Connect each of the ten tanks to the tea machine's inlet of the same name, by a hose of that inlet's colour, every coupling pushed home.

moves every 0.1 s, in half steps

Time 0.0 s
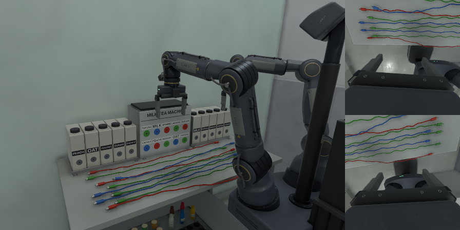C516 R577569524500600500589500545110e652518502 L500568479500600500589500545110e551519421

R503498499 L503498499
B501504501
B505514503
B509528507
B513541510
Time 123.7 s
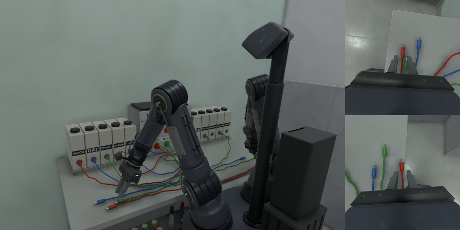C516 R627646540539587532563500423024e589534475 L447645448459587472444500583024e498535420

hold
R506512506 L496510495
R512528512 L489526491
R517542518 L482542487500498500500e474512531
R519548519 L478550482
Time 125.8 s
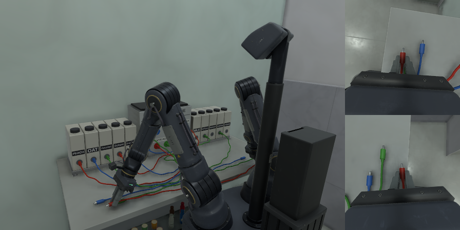C516 R631655546539587531563500423014e583538494 L442652445459586472444500583014e493538427

R492448514 L511412516
R491440515500496500500 L512398519500506500500
R489436519501488498500 L513392522500514500500
R488442521501478498500e559480445 L512400523500524500500
R486446524500470500500e569482451 L511408525500532500500
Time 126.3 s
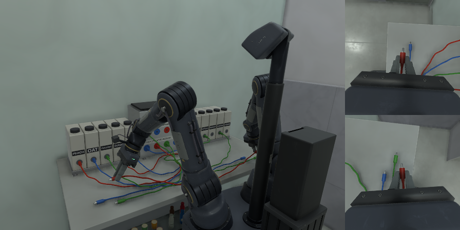C516 R627639551535587536572500431014e597532478 L445626451455587478456500590014e504535407

R486456524500468500500e564488464 L516420531499536502500
R482460526500468500500 L522430541499538502500
R479464532500468500500 L527446551500538500500
R478470533500466500500 L534460560500538500500
R476476537500466500500 L541474567500538500500
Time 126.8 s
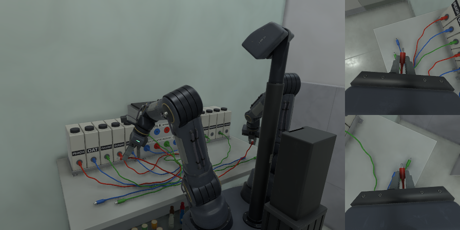C516 R622629559522587545590500456014e613530472 L452610465450586495490500599014e507536397

R474482540502466501500 L544488571500538500500
R471488541502466501500 L545498572500538500500
R471492541500468500500 L545502572500538500500
R471496541500468500500 L545502572501538498500
R471500541502468501500e560512543 L544502571501538498500
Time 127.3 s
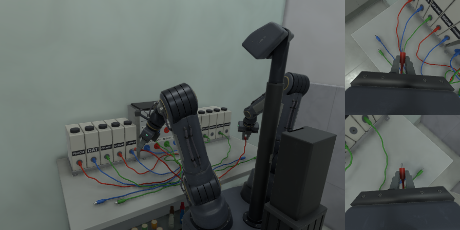C516 R614627571507587549599500486014e625531479 L464610484452587512525500597014e505535403

R471502541502466501500 L547500570500538500500
R469502540500466500500 L548500571500538500500
R471502541500466500500 L548502571500538500500
R471502541500468500500 L547502570503538499500
R470502538502468501500 L548502568503538499500
